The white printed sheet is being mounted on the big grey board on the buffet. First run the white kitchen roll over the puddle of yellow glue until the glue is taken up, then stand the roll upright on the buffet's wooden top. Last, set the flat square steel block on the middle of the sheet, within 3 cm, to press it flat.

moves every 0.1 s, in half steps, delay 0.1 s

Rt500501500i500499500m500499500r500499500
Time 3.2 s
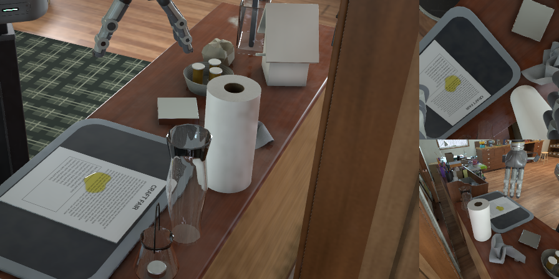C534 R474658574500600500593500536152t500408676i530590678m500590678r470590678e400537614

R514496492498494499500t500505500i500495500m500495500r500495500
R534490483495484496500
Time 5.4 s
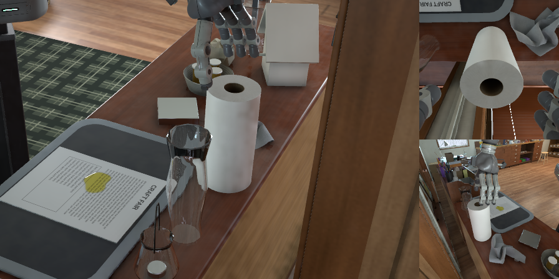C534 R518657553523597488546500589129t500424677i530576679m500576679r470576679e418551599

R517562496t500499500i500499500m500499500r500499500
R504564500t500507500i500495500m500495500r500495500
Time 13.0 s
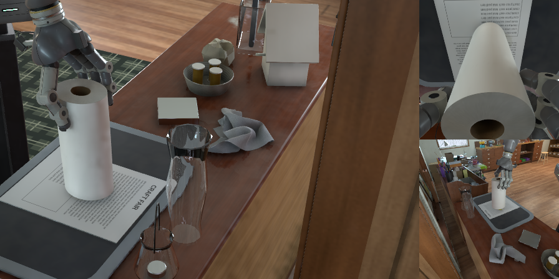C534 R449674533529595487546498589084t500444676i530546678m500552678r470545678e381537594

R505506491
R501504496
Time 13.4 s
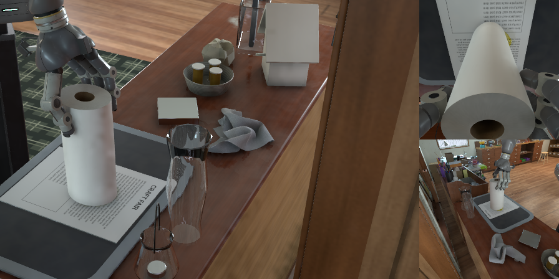C534 R450675531529595487546498589084t500444676i530546678m500552678r470545678e383539591

R504500500
R508500501
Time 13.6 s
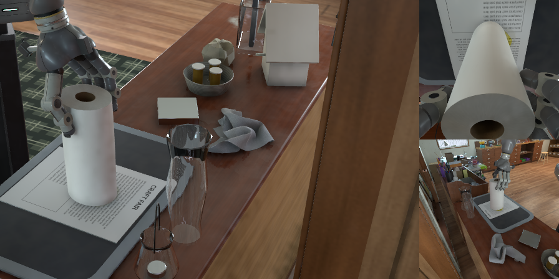C534 R451675531529595487546498589084t500444676i530546678m500552678r470545678e383539591

R512500502
R517498506
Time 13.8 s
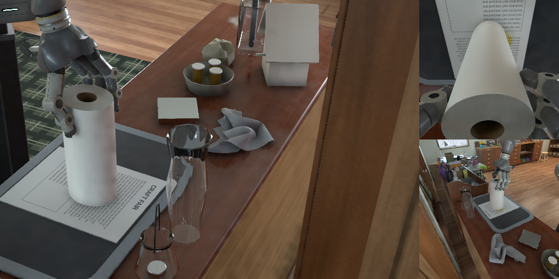C534 R452675531529595487546498589084t500444676i530546678m500552678r470545678e384539591

R518498509
R515500510
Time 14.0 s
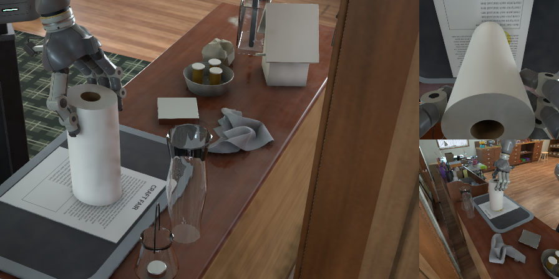C534 R454675532529595487546498589084t500444676i530546678m500552678r470545678e385539591

R515500512
R512500513
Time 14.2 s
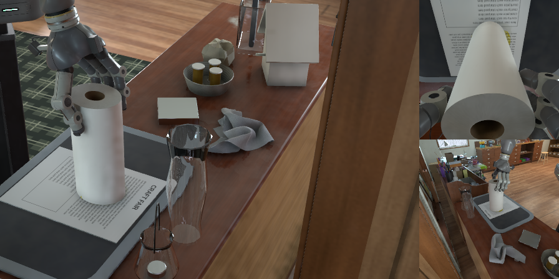C534 R455675533529595487546498589084t500444676i530546678m500552678r470545678e386540591

R510500514501500498500
R507500511
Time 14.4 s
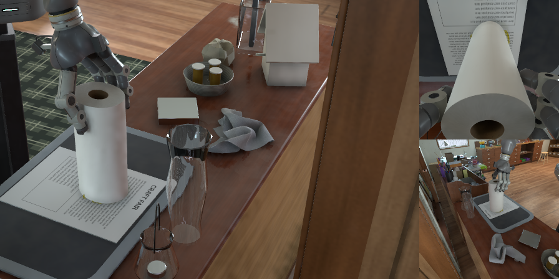C534 R457675534529595487546499589084t500444676i530546678m500552678r470545678e386539592

hold
R500500500
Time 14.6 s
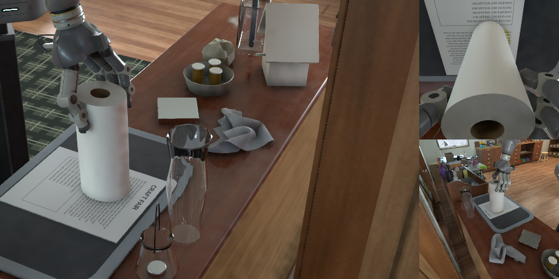C534 R457675535529595487546498589084t500444676i530546678m500552678r470545678e387539592

hold
hold
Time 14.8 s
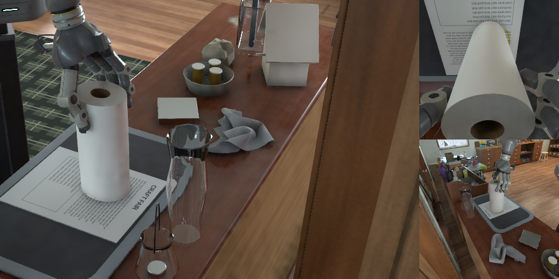C534 R457675535529595487546498589084t500444676i530546678m500552678r470545678e387539592

R504486501
R509468504
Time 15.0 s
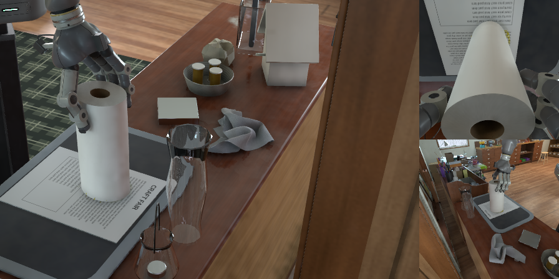C534 R457675535529595487546498589084t500444676i530546678m500552678r470545678e387539592

R535466509
R566478518
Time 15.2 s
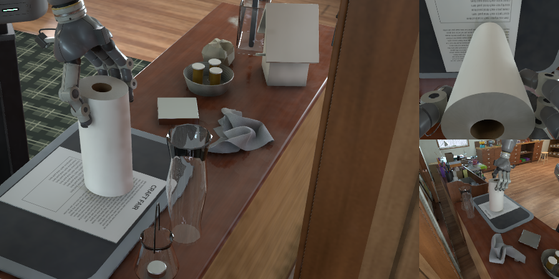C534 R459671536530595487546498589084t500444676i530546678m500552678r470545678e386538594

R592492524e552514509
R600496525
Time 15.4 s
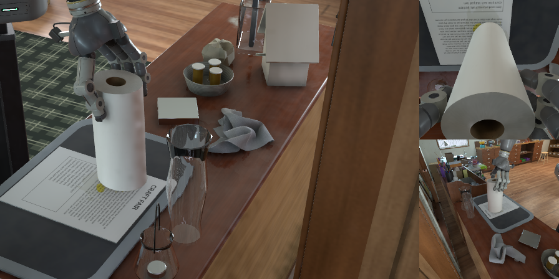C534 R467669538530595487546498589084t500444676i530546678m500552678r470545678e389539595

R599498526
R595498525
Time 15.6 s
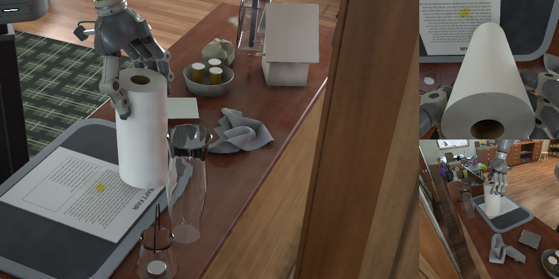C534 R481669541529595487546498589084t500444676i530546678m500552678r470545678e399542595

R597498526
R599498526
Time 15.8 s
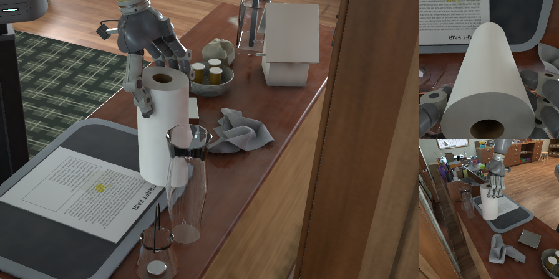C534 R489669543529595487546498589084t500444676i530546678m500552678r470545678e402544595

R599498526
R597498526
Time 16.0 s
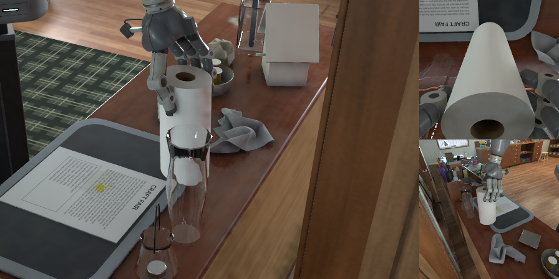C534 R501669546529595487546498589084t500444676i530546678m500552678r470545678e408547596

R590502523
R581506522
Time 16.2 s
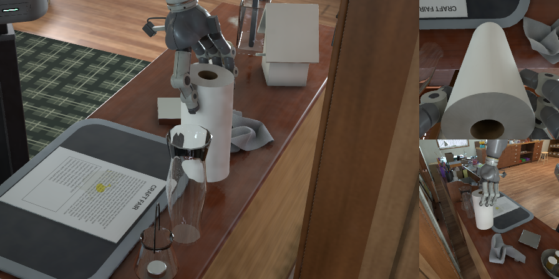C534 R511669548529595487546498589084t500444676i530546678m500552678r470545678e415551596

R558518515
R533534510e535526504
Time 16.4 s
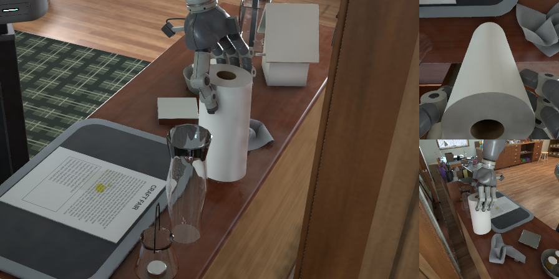C534 R520670551529595487546498589084t500444676i530546678m500552678r470545678e421555596

R512536502
R502528501
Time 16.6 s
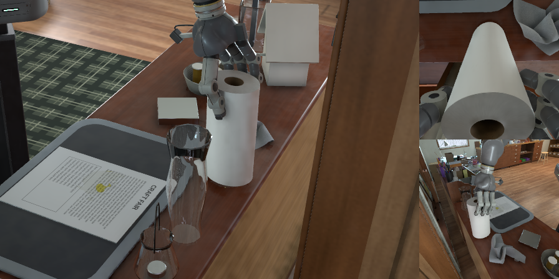C534 R523675551529595487546498589084t500444676i530546678m500552678r470545678e425558597

R498514499
R498504499
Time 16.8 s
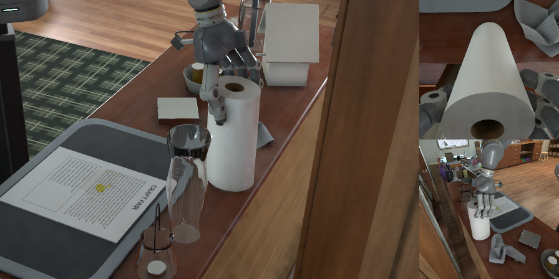C534 R523678551529595487546498589084t500444676i530546678m500552678r470545678e426560596

hold
hold
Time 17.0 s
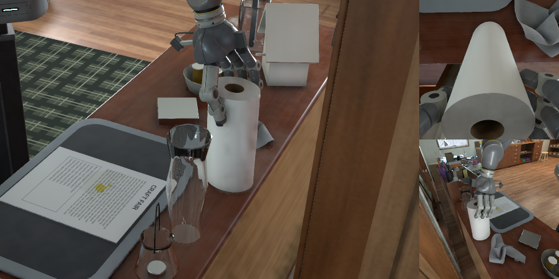C534 R523678551530595487546498589084t500444676i530546678m500552678r470545678e426560596

hold
hold
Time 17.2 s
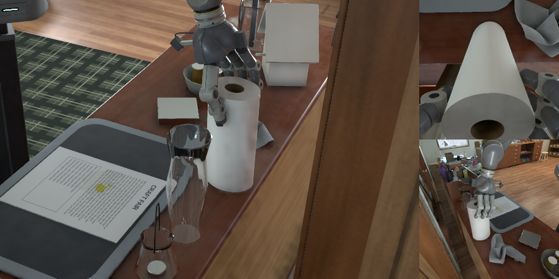C534 R523678551529595487546498589084t500444676i530546678m500552678r470545678e426560596

hold
hold
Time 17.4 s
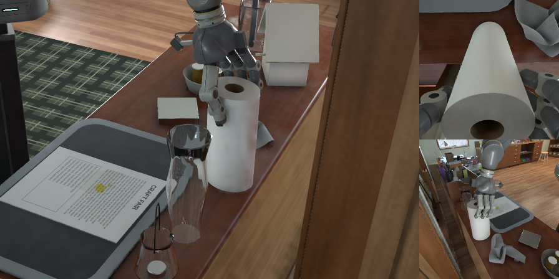C534 R523678551529595487546498589084t500444676i530546678m500552678r470545678e426560596

R498480499
R493460497
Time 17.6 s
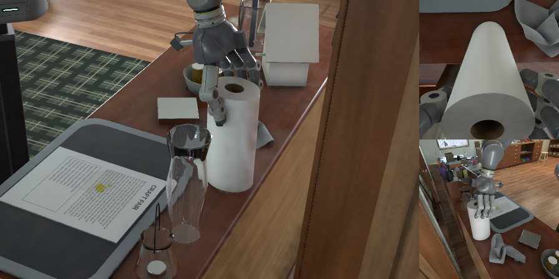C534 R522677551529595487546498589084t500444676i530546678m500552678r470545678e426560596

R464454487
R433464475
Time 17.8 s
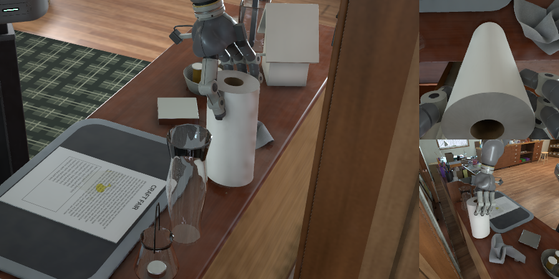C534 R521672551530595487546498589084t500444676i530546678m500552678r470545678e425558597

R413480465
R405492462501500503500
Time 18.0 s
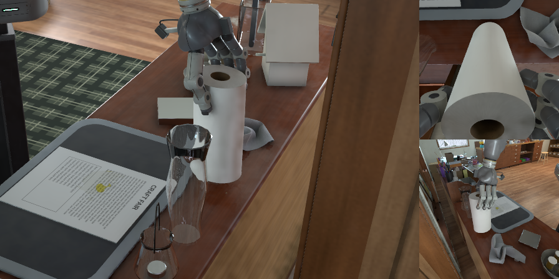C534 R513669548530594487546498589084t500444676i530546678m500552678r470545678e419553596

R403500464
R403500462
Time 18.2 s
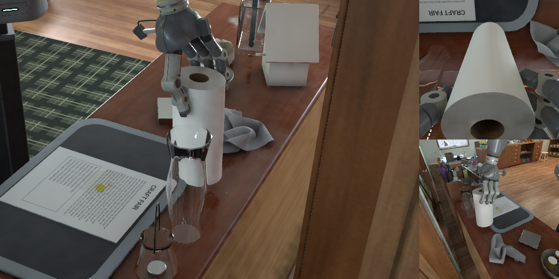C534 R499669543529595487546498589084t500444676i530546678m500552678r470545678e409548594

R403498462
R403498464
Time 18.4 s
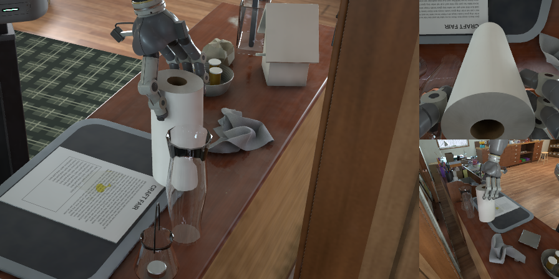C534 R488669538529595487546498589084t500444676i530546678m500552678r470545678e403545593

R404498464501500503500e454482498
R411500464
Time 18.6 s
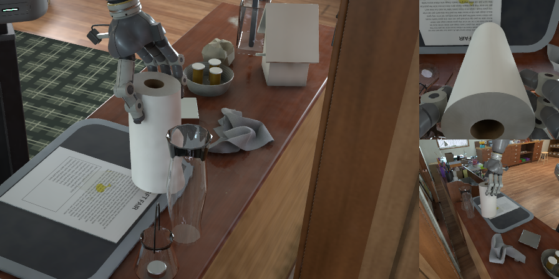C534 R480669536529595487546498589084t500444676i530546678m500552678r470545678e399544592

R426508470
R442518478
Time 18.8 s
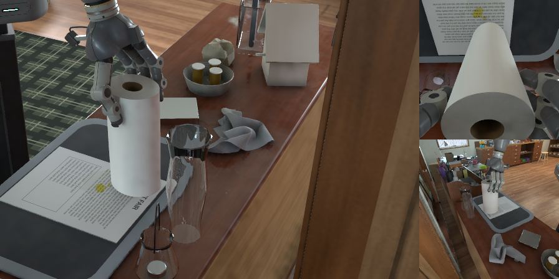C534 R471669532528595487546498589084t500444676i530546678m500552678r470545678e395542592

R466524487
R487526495
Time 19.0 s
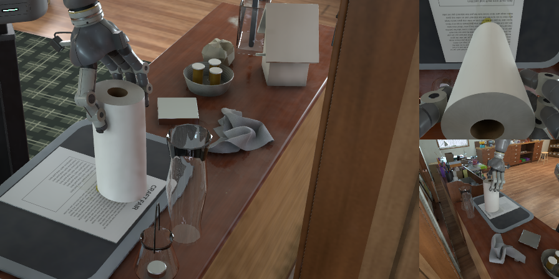C534 R465672530528595487546498589084t500444676i530546678m500552678r470545678e392542591

R498518499
R500508500
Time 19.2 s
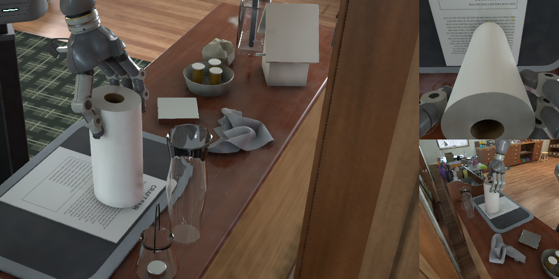C534 R465675530528595488546498589084t500444676i530546678m500552678r470545678e392543589

hold
R499502502
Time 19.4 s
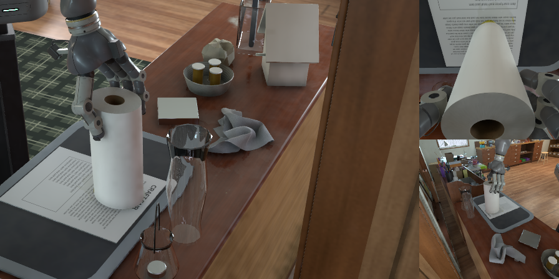C534 R465675529528595488546498589084t500444676i530546678m500552678r470545678e392543589

hold
R497502501
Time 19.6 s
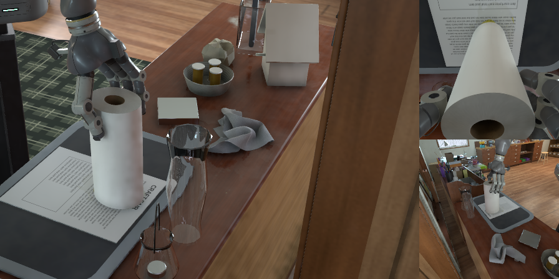C534 R465675530528595487546498589084t500444676i530546678m500552678r470545678e392543589

R497502503
R496502505
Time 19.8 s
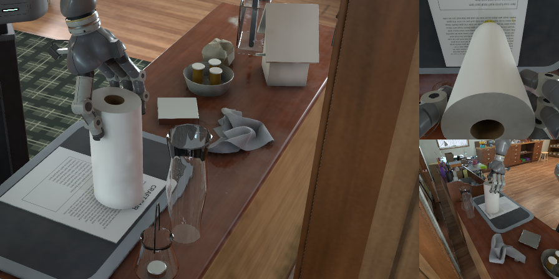C534 R465675530528595487546498589084t500444676i530546678m500552678r470545678e392543589

R496502509
R495500513
